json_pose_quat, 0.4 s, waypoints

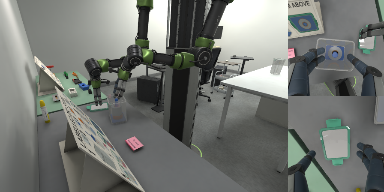R 386 -395 61, 0 0 -100, 68 73 0, 106, tips 0 -62 146, 12 60 147, -12 61 147. L 426 -200 155, 32 -26 -91, -64 -77 -1, 55, tips 0 37 145, 12 -36 146, -12 -36 147. Base. Camera 989 316 457, -79 -48 -39, -51 86 -1
{"right": {"position": [0.386, -0.395, 0.061], "rotation": [0.002, -0.368, -0.930, 0.000], "gripper": 0.106, "thumb": [0.000, -0.062, 0.146], "index": [0.012, 0.060, 0.147], "middle": [-0.012, 0.061, 0.147]}, "left": {"position": [0.426, -0.200, 0.155], "rotation": [0.068, 0.920, -0.331, 0.198], "gripper": 0.055, "thumb": [0.000, 0.037, 0.145], "index": [0.012, -0.036, 0.146], "middle": [-0.012, -0.036, 0.147]}, "base": [0.000, 0.000, 0.000]}

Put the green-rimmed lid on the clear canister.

{"right": {"position": [0.385, -0.394, 0.030], "rotation": [0.001, -0.368, -0.930, 0.000], "index": [0.012, 0.061, 0.147]}, "left": {"position": [0.392, -0.158, 0.181], "rotation": [0.086, 0.917, -0.340, 0.192], "gripper": 0.056, "index": [0.012, -0.036, 0.147]}}
